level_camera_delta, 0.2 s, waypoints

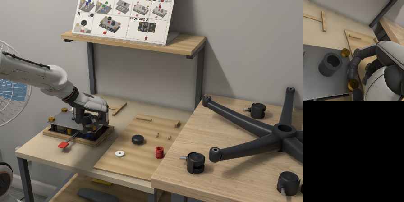R -220 728 1233, 3 100 3, 84 -4 55, 1, tips 11 50 155, 38 80 157, 9 63 103, -14 59 91, -31 57 82. Base. Camera 785, 0 44 90, 100 -1 0

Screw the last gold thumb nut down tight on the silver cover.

R500500500499499500499t511500498i491499498m500500500r500500500l500500500 B500500500
